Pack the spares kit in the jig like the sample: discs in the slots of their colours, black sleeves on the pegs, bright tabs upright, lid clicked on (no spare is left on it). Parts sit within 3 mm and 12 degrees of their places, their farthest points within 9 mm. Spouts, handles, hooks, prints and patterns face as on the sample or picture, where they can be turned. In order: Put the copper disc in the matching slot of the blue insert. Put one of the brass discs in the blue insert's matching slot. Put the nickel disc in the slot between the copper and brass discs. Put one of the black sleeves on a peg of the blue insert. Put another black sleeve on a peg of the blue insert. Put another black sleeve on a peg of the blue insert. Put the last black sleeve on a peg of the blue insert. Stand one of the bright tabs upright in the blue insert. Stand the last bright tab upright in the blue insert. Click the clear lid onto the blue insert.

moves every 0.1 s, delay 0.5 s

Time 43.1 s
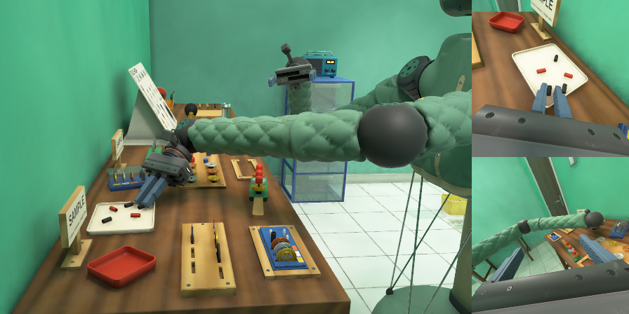C516 R541531571478507403405520523110e586604717 L450592476455557431416500554015e573539437

L502488499500501500500
L506479497499504496500
L513474494499508492500
L522480489498514486500
L529489484496518481500
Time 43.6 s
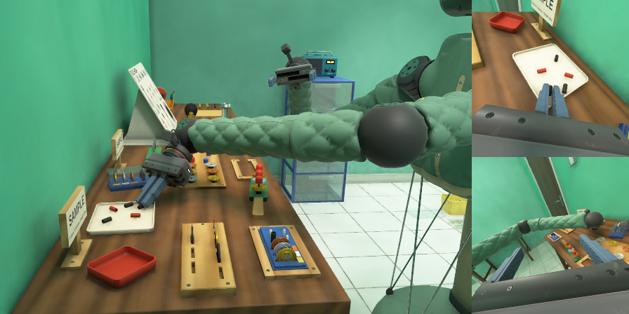C516 R541531571478507403405520523110e586604717 L450592476455557431416500554007e574539437

L532496482495521478500
L532497484496521478500
L532497484496520478500e522485478
L532496484495520478500
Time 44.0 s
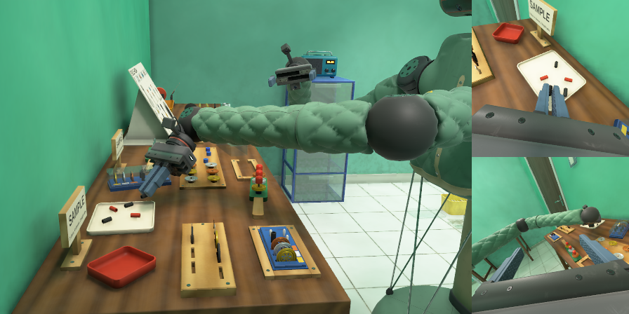C516 R541531571478507403405520523110e586604717 L454585475454559434421507561007e576535433

L532495483495521477500
L532496484496521478500
L532496483496521478500
L532497483496520478500
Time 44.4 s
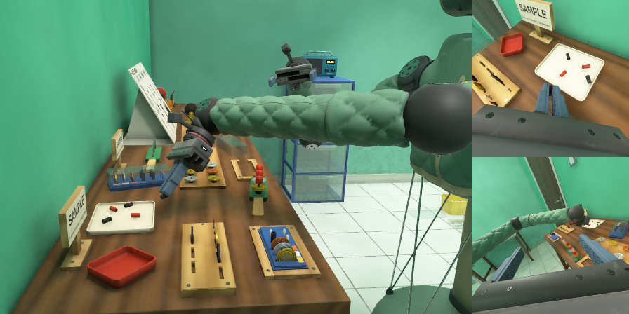C516 R541531571478507403405520523110e586604717 L466583468455569443448532579007e586529421

L533497484495521477500
L533496484495521477500
L532496484495521478500
L532496483495521478500
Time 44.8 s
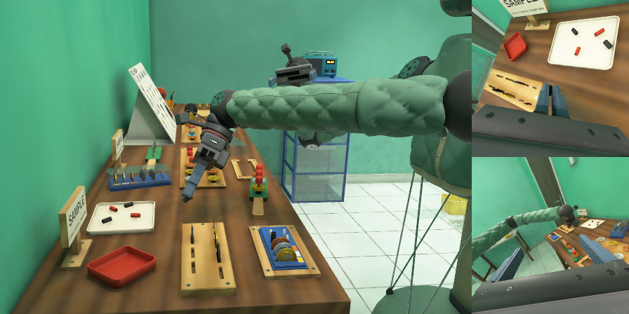C516 R541531571478507403405520523110e586604717 L479582461462578450486549586007e597522411

L532496484496520478500e511491494
L532496484495521477500
L532495484495521478500
L533497484495521478500
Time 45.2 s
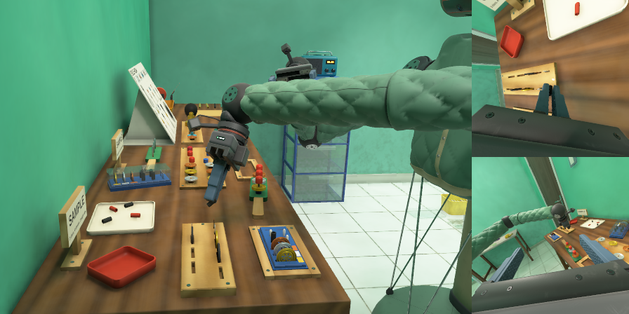C516 R541531571478507403405520523110e586605717 L492581454473584453528553580007e606518405

L532496484495520478500
L532496484495521477500
L531496485495521478500
L531498485495520478500
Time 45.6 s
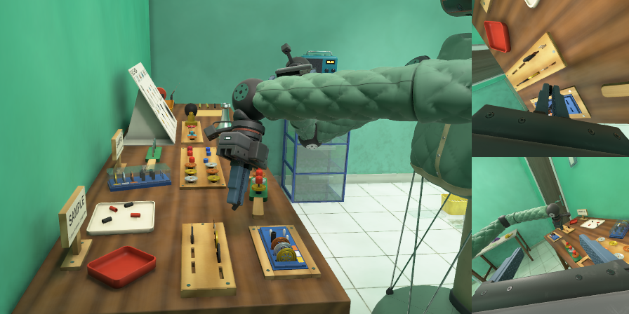C516 R541531571478507403405519523110e586604717 L504580447486587453565544562007e613514400

L528506487496517481500
L522513490497513485500e503501498
L513515494498508491500e497502501
L505511498
